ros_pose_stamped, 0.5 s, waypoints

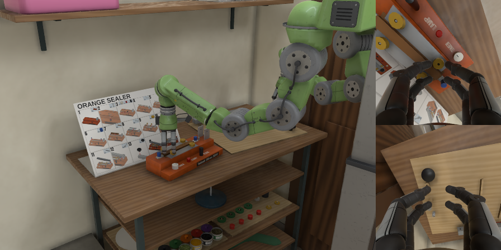R 422 -359 135, 0 0 -100, 43 90 0, 28, tips 18 -22 146, 18 22 146, -18 22 147, -18 -22 147. L 555 295 95, 0 0 -100, -71 71 0, 24, tips 18 20 147, 18 -21 147, -18 -20 147, -18 20 147. Base. Camera -373 1157 716, 64 -67 -38, -73 -69 -1
right_pose: {position: {x: 0.4216, y: -0.3587, z: 0.1348}, orientation: {x: -0.219, y: -0.976, z: -0.001, w: 0.001}}
right_gripper: {position: 0.0280}
right_thumb: {thumb_x: 0.0184, thumb_y: -0.0217, thumb_z: 0.1463}
right_index: {index_x: 0.0184, index_y: 0.0223, index_z: 0.1464}
right_middle: {middle_x: -0.0184, middle_y: 0.0220, middle_z: 0.1468}
right_ring: {ring_x: -0.0184, ring_y: -0.0220, ring_z: 0.1466}
left_pose: {position: {x: 0.5550, y: 0.2947, z: 0.0949}, orientation: {x: 0.384, y: -0.924, z: 0.001, w: 0.002}}
left_gripper: {position: 0.0245}
left_thumb: {thumb_x: 0.0184, thumb_y: 0.0199, thumb_z: 0.1466}
left_index: {index_x: 0.0184, index_y: -0.0205, index_z: 0.1467}
left_middle: {middle_x: -0.0184, middle_y: -0.0197, middle_z: 0.1465}
left_ring: {ring_x: -0.0184, ring_y: 0.0201, ring_z: 0.1466}
base: {forward: 0.0000, left: 0.0000, turn_left: 0.000}

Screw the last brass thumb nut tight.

right_pose: {position: {x: 0.4216, y: -0.3588, z: 0.1348}, orientation: {x: -0.219, y: -0.976, z: -0.001, w: 0.001}}
right_thumb: {thumb_x: 0.0184, thumb_y: -0.0220, thumb_z: 0.1462}
right_index: {index_x: 0.0184, index_y: 0.0224, index_z: 0.1461}
right_middle: {middle_x: -0.0184, middle_y: 0.0227, middle_z: 0.1470}
right_ring: {ring_x: -0.0184, ring_y: -0.0220, ring_z: 0.1467}
left_pose: {position: {x: 0.5392, y: 0.2979, z: 0.0944}, orientation: {x: 0.841, y: -0.541, z: 0.001, w: 0.001}}
left_gripper: {position: 0.0243}
left_thumb: {thumb_x: 0.0184, thumb_y: 0.0204, thumb_z: 0.1467}
left_index: {index_x: 0.0184, index_y: -0.0202, index_z: 0.1466}
left_middle: {middle_x: -0.0184, middle_y: -0.0200, middle_z: 0.1462}
left_ring: {ring_x: -0.0184, ring_y: 0.0202, ring_z: 0.1466}
base: {forward: 0.0002, left: 0.0000, turn_left: 0.000}
